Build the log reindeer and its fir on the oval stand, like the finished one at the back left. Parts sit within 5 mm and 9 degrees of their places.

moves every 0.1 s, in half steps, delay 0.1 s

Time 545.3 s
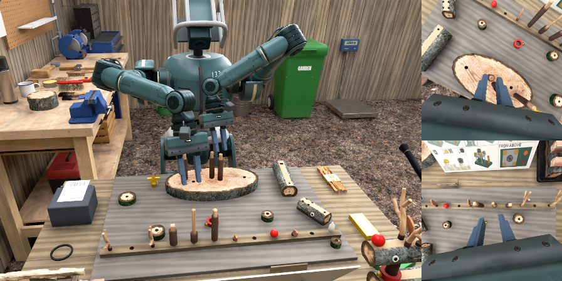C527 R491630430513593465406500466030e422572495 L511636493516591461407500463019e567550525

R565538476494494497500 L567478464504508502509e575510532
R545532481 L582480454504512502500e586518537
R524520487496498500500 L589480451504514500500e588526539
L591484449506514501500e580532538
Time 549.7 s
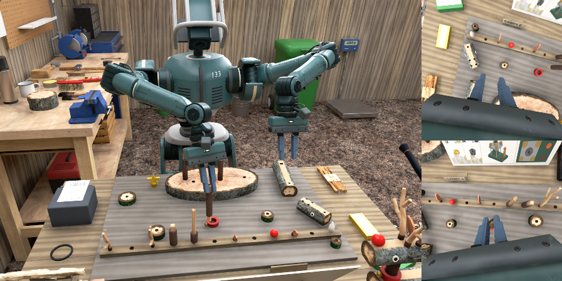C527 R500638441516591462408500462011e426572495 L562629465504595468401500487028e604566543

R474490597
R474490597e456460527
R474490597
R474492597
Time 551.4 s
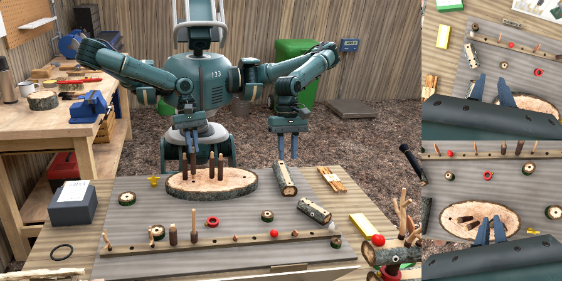C527 R487637488515592463407500462011e409558506 L562629465504595468401500487028e604566543

R500516502
R500518500
R500520500
R500526500
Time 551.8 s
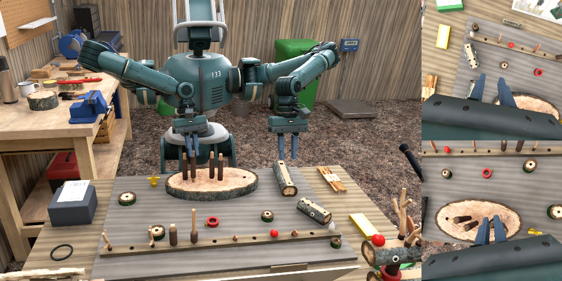C527 R487641488514592463408499462011e411560504 L562629465504595468401500487028e604566543

R500528500
R500518500
R500506502
hold
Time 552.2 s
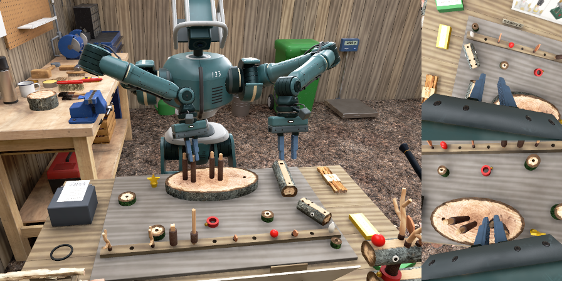C527 R487645488515592463408499462011e411562503 L562629465504595468401500487028e604566543

hold
R500504500502500500510
R500504500502500500508
hold
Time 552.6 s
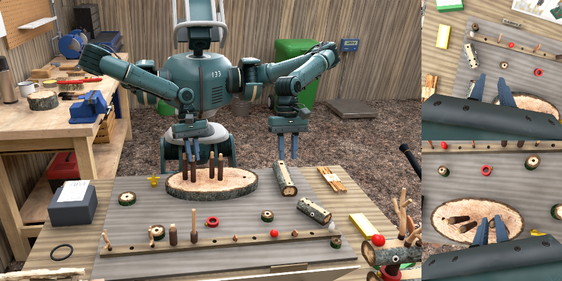C527 R487645488515592463408499462019e411562503 L562629465504595468401500487028e604566543

hold
R500498500 L498498498
R497484508 L487494492
R492464513 L470492484498500500500
R488456515 L447496473494500499500
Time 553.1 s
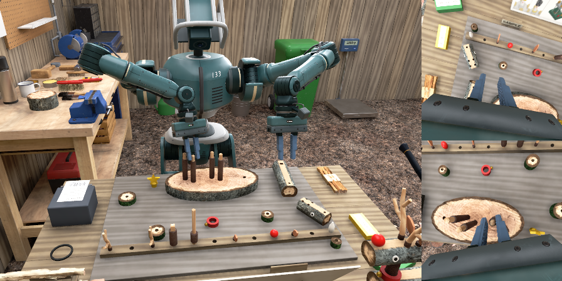C527 R487641490515592463408499462019e410560504 L559628463504594467401500487028e602566540

R481458510502502500500e473478525 L428502463492500499500e449482453
R456470495508504503500e452492528 L417508455492500499500e438484446
R430484481512506503540e430510530 L411510453490500499500e432490445
R411500473514510504540 L409512452488500499500e430496447
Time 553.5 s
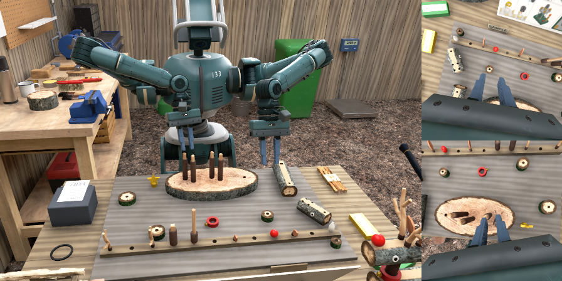C527 R478634489512594467407500464024e399559510 L542629454505592462401500487028e589563529

R403512468515512506540 L411512451488502499500e428500451
R404524466517512506540 L413514451488502500500
R405532466519512506540 L413514451486500500500
R407538468519514506535 L413514453486500498500
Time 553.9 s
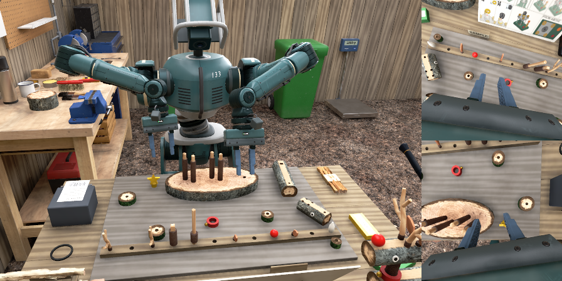C527 R457639482506598479404500473060e384568516 L523632444506588453401500487028e573564518

R409542468519514506500e462536517 L411514453488500499500
R413550469520514504500e466546512 L411516451488500500500
R421556470518512504500e469552508 L415518451488502499500
R431566475516510502500e479546503 L419518454490502499500
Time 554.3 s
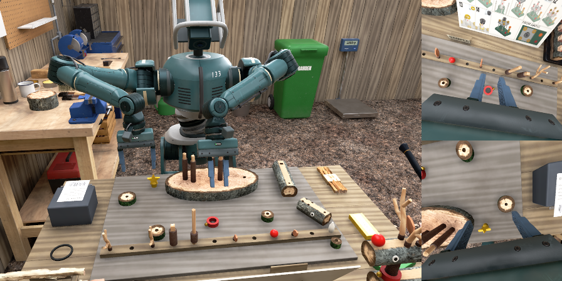C527 R439649476502600493402500482086e376578519 L504636433507584446401500487028e555569511

R444570479514510502500e488544497 L425518456492500499500
R465560488510508503500e495542491 L444516465494500501500
R485544494e499524494 L465514475496500500500
R498522498502502500500e500510496 L485506488496500500500
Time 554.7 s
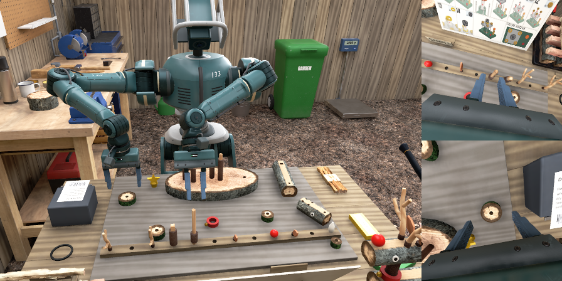C527 R430662473500600500401500488086e374586518 L491639425507581442401500487028e541577508

R500506500
hold
hold
hold
hold
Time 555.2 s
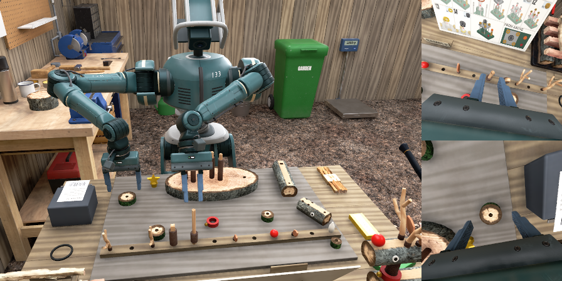C527 R430663473500600501401500488086e374586518 L491639425507581442401500487028e540577508

L501514490
L501528478
L501538472
L503540472
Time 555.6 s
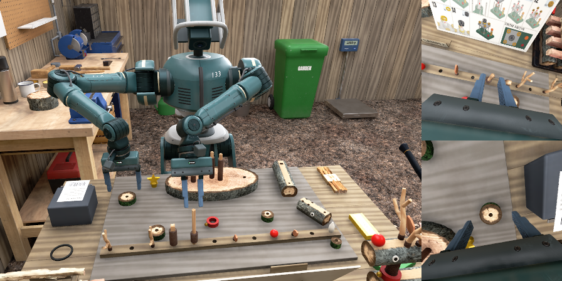C527 R430663473500600501401500488086e374586518 L491644421507581442401500487028e538582506

L503534476
L502524484
L501512492
hold
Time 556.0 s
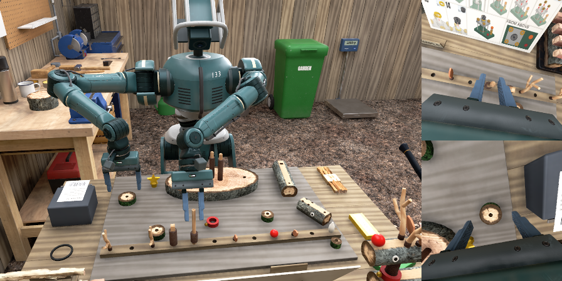C527 R430663473500600501401500488086e374586518 L491650418507581442401500487028e535588506

hold
L500500500500502500472
hold
L500500500500500500500
hold
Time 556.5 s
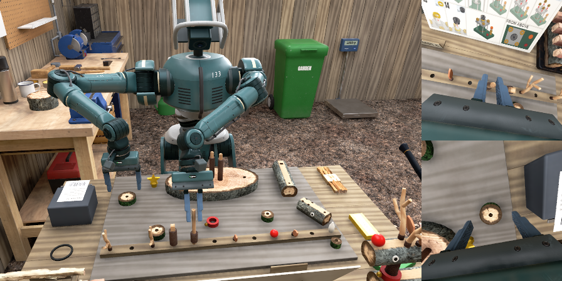C527 R430663473500600501401500488086e374586518 L491650418507581442401500488010e535588506

hold
hold
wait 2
L500480500
L502462502
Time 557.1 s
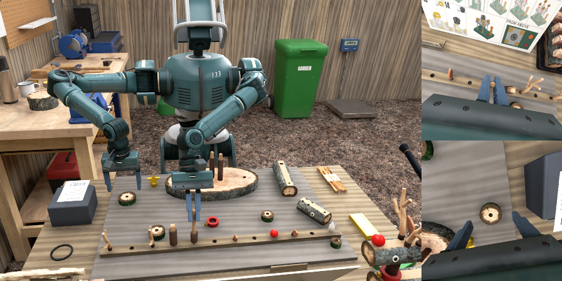C527 R430663473500600501401500488086e374586518 L491650418507581442401500488009e535587506

L510456515500496500500
L520460535500490500500
L535464559500484500500
L549472579502478500500
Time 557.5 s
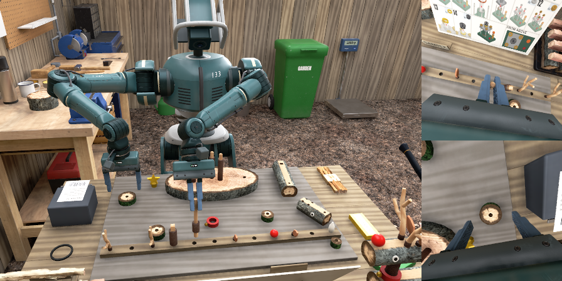C527 R430663473500600501401500488086e374586518 L494640423510581442401500483009e542576508

L556480588502474500500e549428526
L555486592502472500500
L557490594502470498500
L557494594502468498500
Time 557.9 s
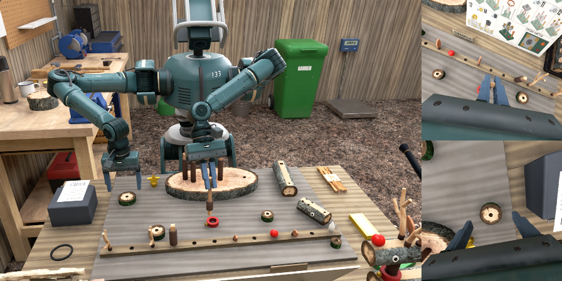C527 R430663473500600501401500488086e374586518 L505636442520581445406499465009e552562514

L557496594502468500500
L557496594502468500500
L557498594502468500500
L555500596500468500500e524466531
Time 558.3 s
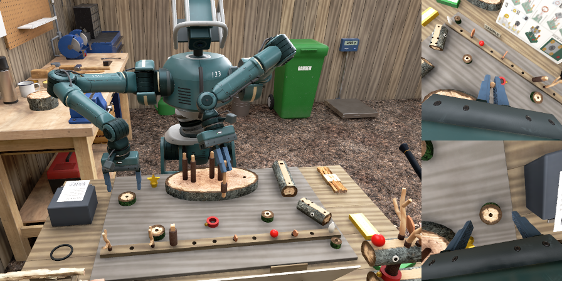C527 R430663473500600501401500488086e374586518 L516635459531581450415500447009e558556519

L555502596500470498500e522468533
L555504596502470498500e526472532
L553506591502474500500e529478530
L548508583502478500500
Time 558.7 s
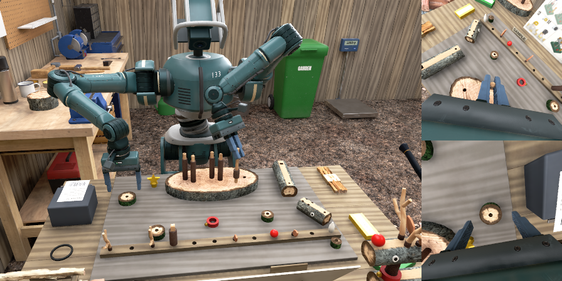C527 R430663473500600501401500488086e374586518 L529635482542581459430500428009e566548527

L538508565502484500500
L525510543502490500500
L511506522
L503502506
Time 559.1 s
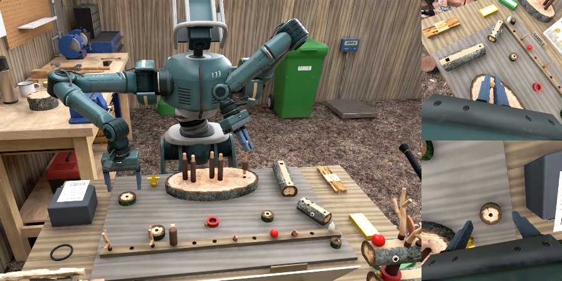C527 R430663473500600501401500488086e374586518 L536637495545581464438500422009e569547530

hold
hold
R504518502498498500500 L498510502498500498500
R505534505 L498520504
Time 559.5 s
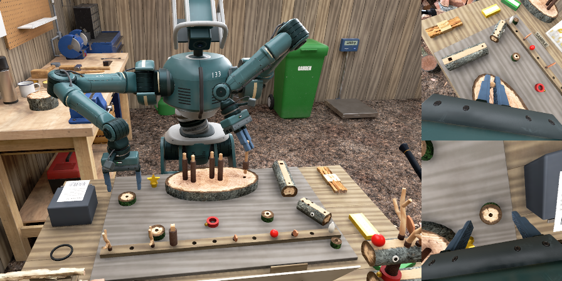C527 R430664473500600500401500488086e374587517 L536637495546581464438500422009e569547530

R504546502500498502500 L498520504
R502548500 L500514500
R500540500 L500512500
R500528500 L500512500
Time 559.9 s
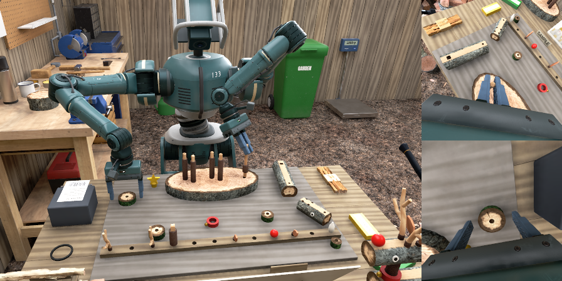C527 R431673473499600500401499487086e375589515 L536641495546581463438500422009e567548528

R500514500 L498508500
hold
hold
R500500498498500500460 L500500500
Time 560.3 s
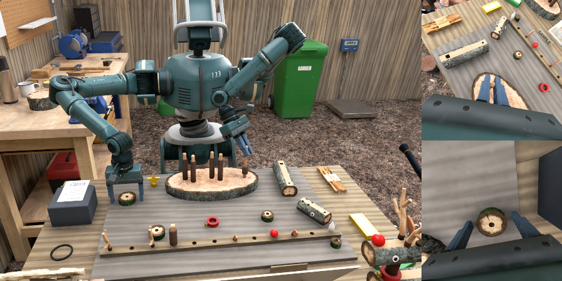C527 R431676474500600500401500486086e376591515 L536642495546581463438500422009e566549527

R500500498498500500460
R500500500500500500460
R500500500500500500460
R500500500500500500460
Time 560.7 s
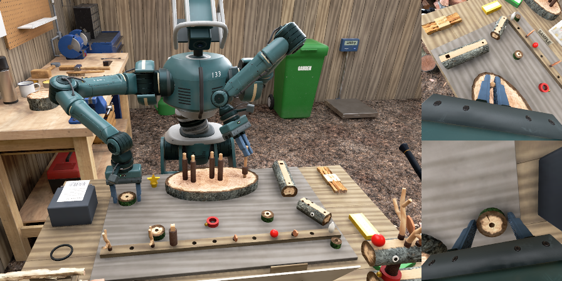C527 R431676473500600500401500486059e376591515 L536642495546581463438500422009e567549527

R500500500500500500460
R500500500500500500490
R500500500500500500490
R500500500500500500490
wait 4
L500510500
L500520500
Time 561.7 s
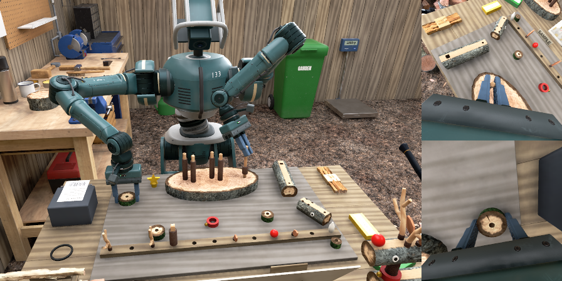C527 R431676473500600500401500486057e376591515 L536642495546581463438500422009e566549527

L500522500
L500516500500500500512
L500508500
hold
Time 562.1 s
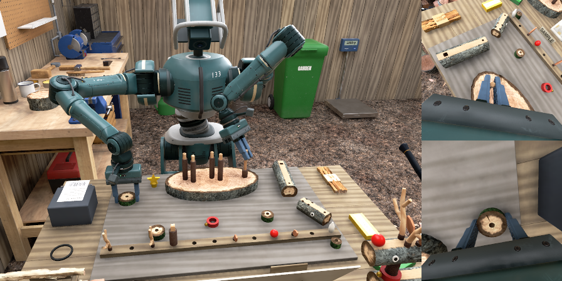C527 R431676473500600500401500486057e376591515 L536646495546581463438500422013e565551524

hold
L500498502
R504488500 L491482509
R510476499 L482466516e490476517
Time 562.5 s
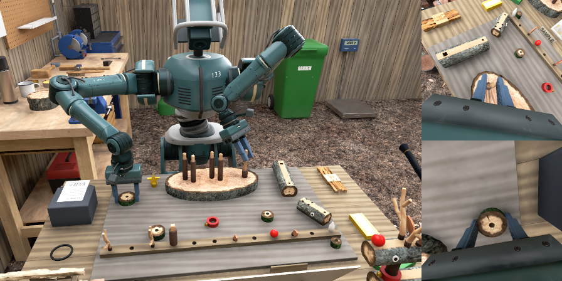C527 R431675473500600500401500486057e376591515 L535646496546581463438500422021e565550525

R530468500 L478458517e489472521
R554466501 L482460516500502500500
R577462500e547474462 L505460507503508504500
R591460497e560470455 L531460498507516507500
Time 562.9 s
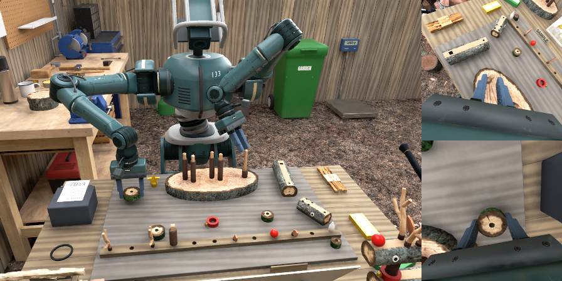C527 R439669473500600500401500486057e382586510 L531637499546581463437500423021e567545530

R599458500e568472454 L556468491511522509500
R598460502e570476458 L568478484513528512540
R599462500e573480461 L571486483513530512540
R600462502e577478465 L568492484513532512540e617560563
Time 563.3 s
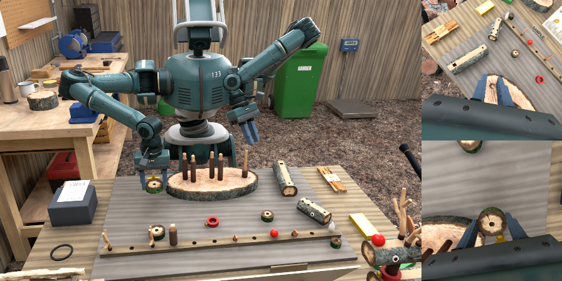C527 R460660473499600500401499486057e397581501 L543631497532587463424500435030e591550544

R600462504e580478470 L566494484515532510540e606576558
R600462504500502498500e582482476 L566496484517532508540e588582551
R598464506e581484480 L564498486517532508500e569578547
R598466506e585486484 L566498484517532506500
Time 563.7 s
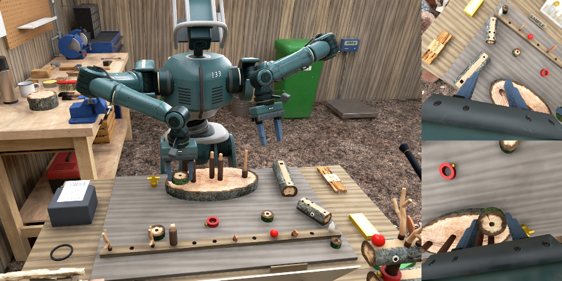C527 R482652474500600500401500487057e415577495 L558630494516593468411500455066e611567555

R598466508e586488489 L568500484518530504500
R597464510e587488495 L572502485518530504500
R599466512e589490501 L575504483516530504500e521542523
R599468516e590492505 L577506483516530502500e517542512
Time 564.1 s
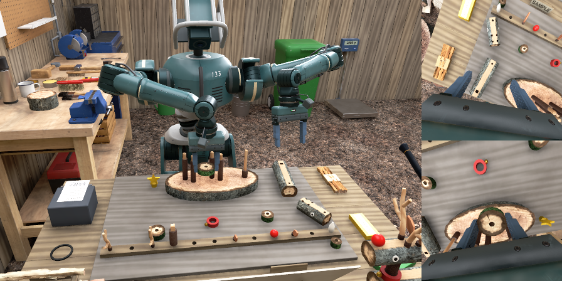C527 R503644476500600500401500487057e434574494 L573630490505597478403500476084e617576562

R598466520 L562508486512522501500
R594468526 L544510489506514499500
R586472535 L521506493502506498500
R577478542 L506502497
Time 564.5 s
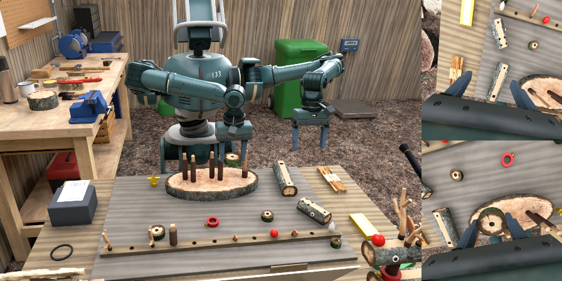C527 R522638480500600500401500487057e449573496 L585632488502599484401500489084e619580563

R551488543 L500500500500500500500
R523496539
R507500523
hold
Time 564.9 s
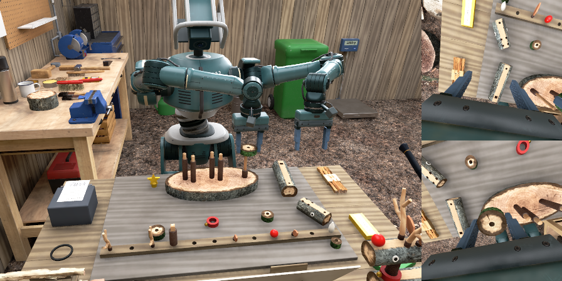C527 R533635490500600499401500487057e459572500 L586632488502599485400500490084e619580563

hold
hold
R496500518
R496500536
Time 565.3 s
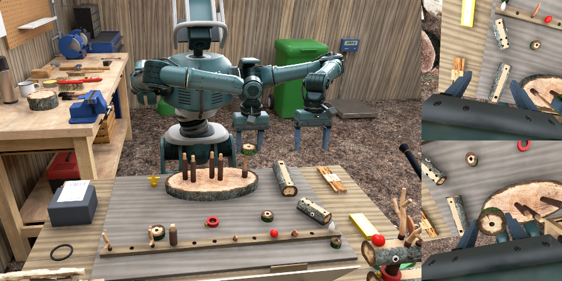C527 R533635491500600499401500487057e459572499 L586632488502599485400500490084e619580563

R495502538
R497508528
R498512514
R500514504
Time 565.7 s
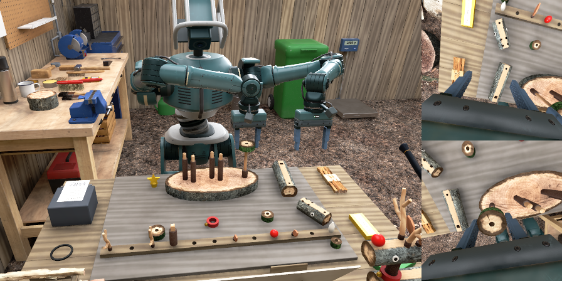C527 R532637497500600499401500487057e458571500 L586632488502599485400500490084e619580563

R500514500e506500501
R500514500
L500500500
hold
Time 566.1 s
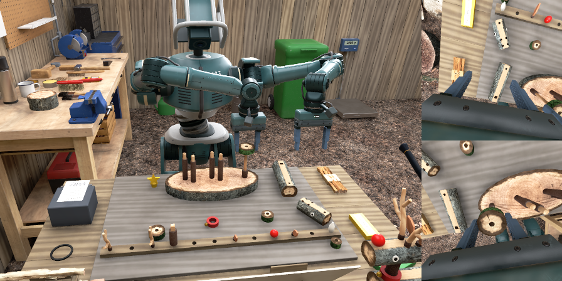C527 R532639497500600499401500487057e458571499 L586632488502599485400500490084e619580563

hold
R500504500
R500508500
hold
hold
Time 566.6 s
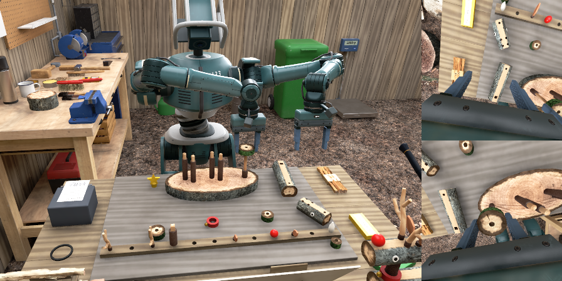C527 R532640497500600499401500487057e458572499 L586632488502599485400500490084e619580563

hold
R500518500
R500534500
R500546500
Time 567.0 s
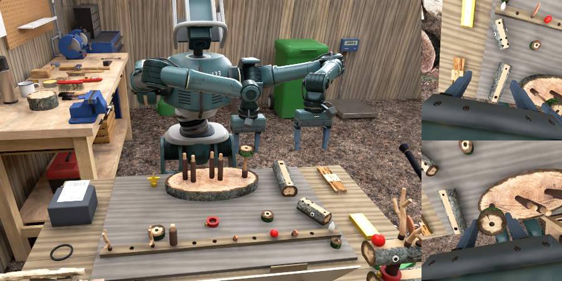C527 R532643497500600499401500487057e459574499 L586632488502599485400500490084e619580563

R500550500
R500552500
R500552500
R500542500
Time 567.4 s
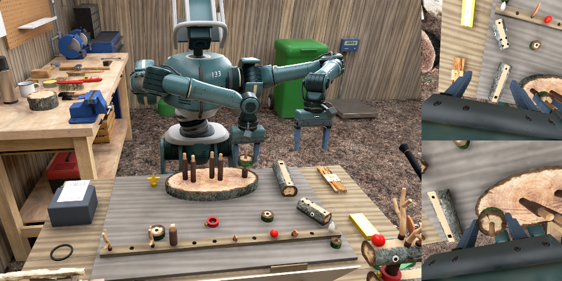C527 R532653497500600500401500487057e460579497 L586632488502599485400500490084e619580563

R500528498500500502514
R500514500
hold
hold
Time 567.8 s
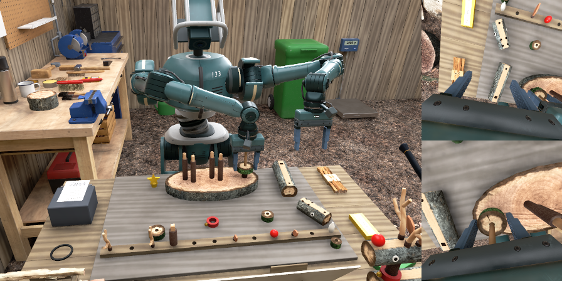C527 R532659497499600500401499487071e461581497 L586632488502599485400500490084e619580563

R500496500
R500478500
R500458500
R500446500
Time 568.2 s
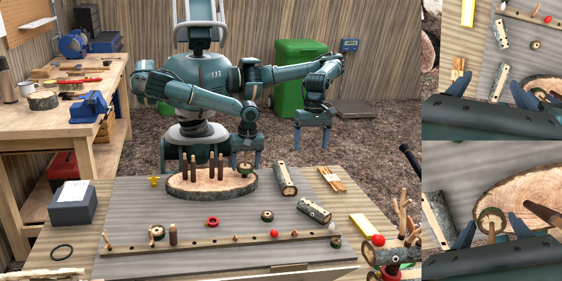C527 R532656497499600499401499487071e460579497 L586632488502599485400500490084e619580563

R497442496 L498500502
R485454478498498500500e477470503 L491502507502502500500
R469472460 L482506516504502500500
R451490439498496500500 L466528528508504499500
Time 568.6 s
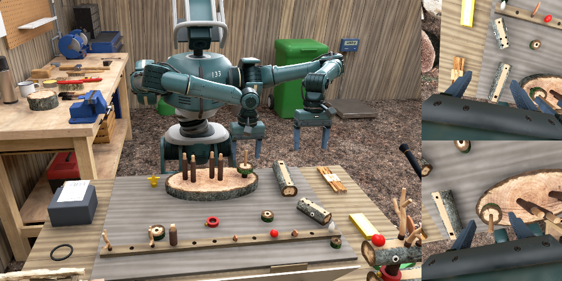C527 R530645494500600498401499486071e456574498 L584632489501599486400500491084e619580563

R439500424498494500505 L455552539514508500500
R434508417496492500500 L450568542516510502500
R434512417496492500500 L453570540516510502500
R434516419494492499500 L464558532512506501500
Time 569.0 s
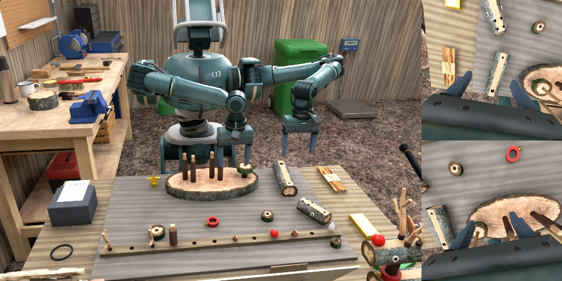C527 R517645478500600497402500482076e443576494 L575644497500600495400500496084e618582560

R431520421494492499500 L477542521508504501500
R431520423496492500500 L491522511
R431522423496492500500 Le502508500
R429522423494490499500 L500500500
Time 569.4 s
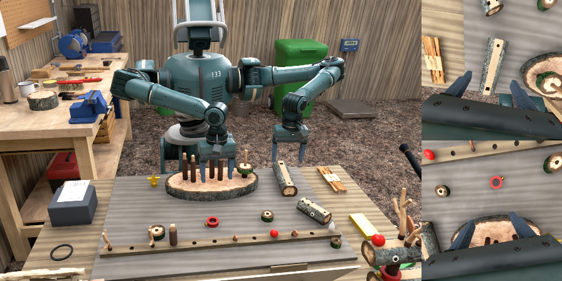C527 R503649461501600494403500476076e432580492 L571651501500600500400500499084e618584558

R429524427494490499500e456516499
R426524428494492499500e460516499
R424526430496492498500e460522499
R422528434496492498500
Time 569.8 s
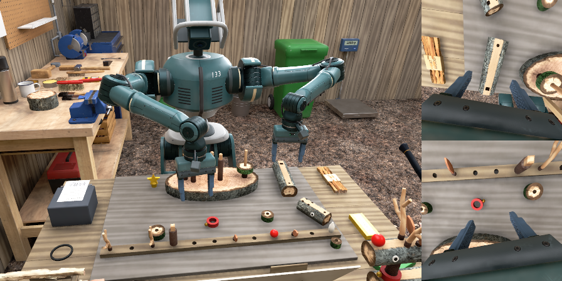C527 R487655445503599490405499469076e423585491 L571651501500600500400500499084e618584558

R421528442494494499500
R417528453496494500500
R419526468496494500500
R433518486
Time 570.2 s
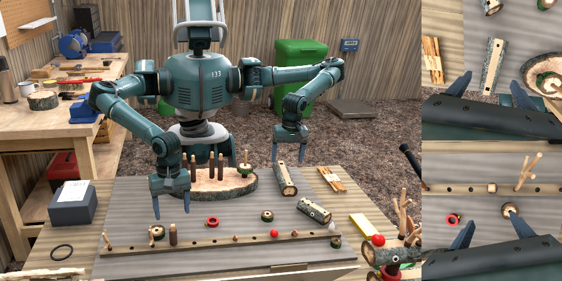C527 R469661434505599488407500464076e414590492 L571651501500600500400500499084e618584558

R455512502498498500500
R479504505
R494502503
hold
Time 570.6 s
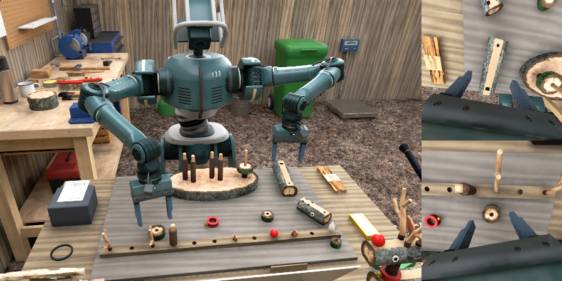C527 R461663433505599486407500463076e408590494 L571651501500600500400500499084e618584558

hold
L500520500
L498542500
L500556500500498500500
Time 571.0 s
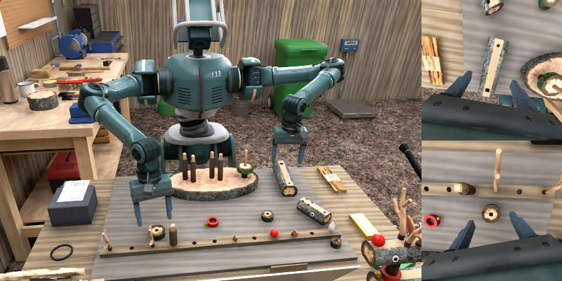C527 R461663433505599487407500463076e408590494 L570656501500600500400500499084e618585557

L500560498
L500562498e501532488
L500558500
R500500500 L500548500
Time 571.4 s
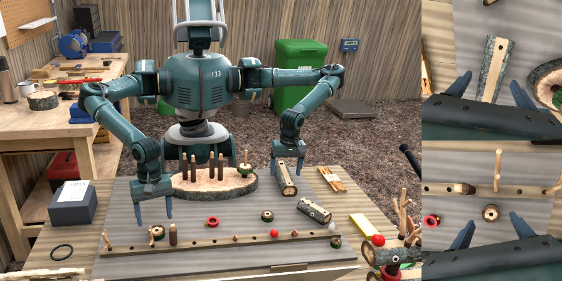C527 R461663433505599487407500463076e408590494 L571669501500600500400500498084e618591554

L498534500
L500518500
hold
hold
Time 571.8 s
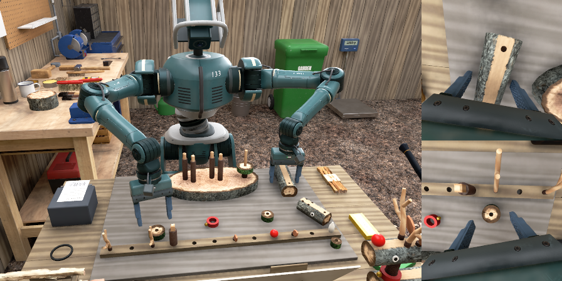C527 R461663433505599487407500463076e408590494 L571673501500600500400500498084e618592553

L498498500500500500460
L498498500500500500460
L500500500500500500460
L500500500500500500460
L500500500500500500460
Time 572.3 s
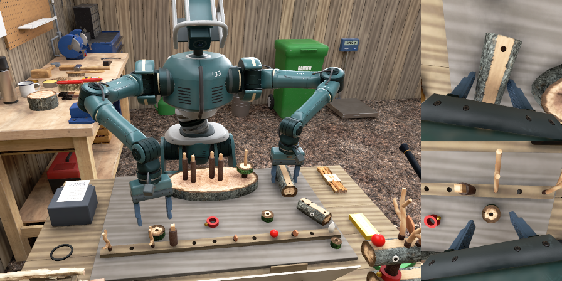C527 R461663433505599487407500463076e408590494 L570673501500600500400500498061e618592553

L500500500500500500460
L500500500500500500490
L500500500500500500490
L500500500500500500490
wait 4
L500476500500496500500
L498450502500488500500
